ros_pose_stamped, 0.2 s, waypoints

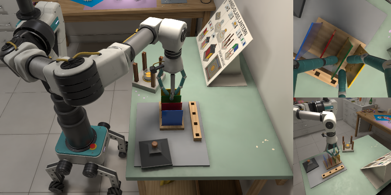R 559 -120 968, 0 0 -100, -11 99 0, 21, tips 0 -16 199, 14 8 199, -16 9 199. Base. Camera 580 -836 1705, -12 68 -72, 99 12 -4
pose: {position: {x: 0.5591, y: -0.1202, z: 0.9680}, orientation: {x: -0.056, y: 0.998, z: 0.000, w: 0.001}}
gripper: {position: 0.0211}
thumb: {thumb_x: 0.0000, thumb_y: -0.0163, thumb_z: 0.1993}
index: {index_x: 0.0143, index_y: 0.0082, index_z: 0.1990}
middle: {middle_x: -0.0156, middle_y: 0.0090, middle_z: 0.1990}
base: {forward: 0.0000, left: 0.0000, turn_left: 0.000}

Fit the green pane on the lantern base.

pose: {position: {x: 0.5588, y: -0.1202, z: 0.9585}, orientation: {x: -0.056, y: 0.998, z: 0.001, w: 0.002}}
gripper: {position: 0.0151}
thumb: {thumb_x: 0.0000, thumb_y: -0.0125, thumb_z: 0.1983}
index: {index_x: 0.0098, index_y: 0.0054, index_z: 0.1976}
middle: {middle_x: -0.0109, middle_y: 0.0061, middle_z: 0.1976}
base: {forward: -0.0001, left: 0.0000, turn_left: 0.000}
